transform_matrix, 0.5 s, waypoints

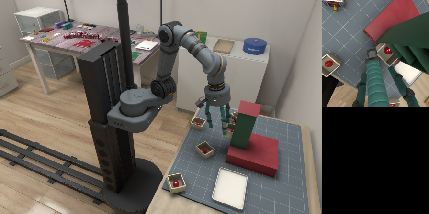R 509 -9 132, 24 1 -97, 97 1 24, 75. Base. Camera 561 -795 804, -32 73 -61, 92 40 0
matrix: -0.009 0.971 0.241 0.509 1.000 0.007 0.011 -0.009 0.009 0.241 -0.971 0.132; gripper: 0.075
base: 0.000 0.000 0.000

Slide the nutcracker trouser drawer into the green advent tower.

matrix: -0.010 0.938 0.347 0.504 1.000 0.007 0.012 -0.008 0.009 0.348 -0.938 0.120; gripper: 0.036
